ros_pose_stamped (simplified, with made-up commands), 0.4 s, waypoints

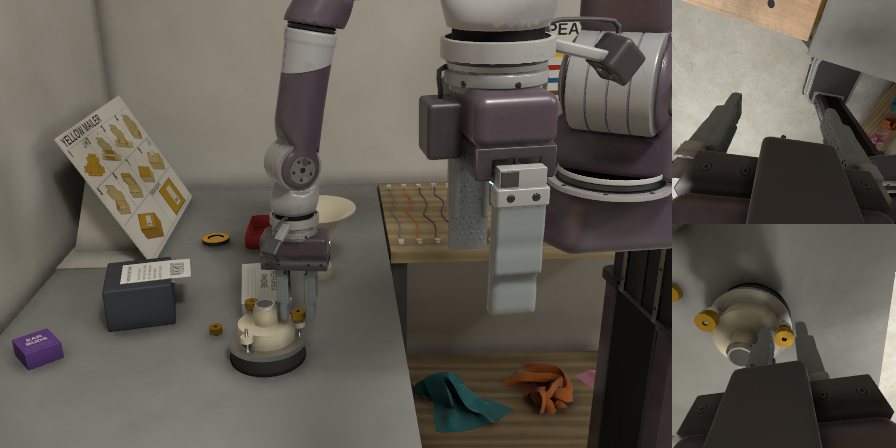R 400 -51 900, 1 0 -100, -98 19 -1, 28. L 277 461 1195, -1 0 -100, 0 -100 0, 94. Base. Camera 416 905 1399, -7 -93 -36, -100 9 -3
right_pose: {position: {x: 0.3997, y: -0.0509, z: 0.9003}, orientation: {x: -0.635, y: 0.772, z: -0.002, w: 0.005}}
right_gripper: {position: 0.0276}
left_pose: {position: {x: 0.2768, y: 0.4611, z: 1.1953}, orientation: {x: 1.000, y: 0.000, z: -0.004, w: 0.001}}
left_gripper: {position: 0.0940}
base: {forward: 0.0000, left: 0.0000, turn_left: 0.000}

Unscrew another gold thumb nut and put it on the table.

right_pose: {position: {x: 0.4000, y: -0.0508, z: 0.8997}, orientation: {x: -0.412, y: 0.911, z: 0.001, w: 0.003}}
right_gripper: {position: 0.0146}
left_pose: {position: {x: 0.2768, y: 0.4612, z: 1.1953}, orientation: {x: 1.000, y: 0.000, z: -0.003, w: 0.001}}
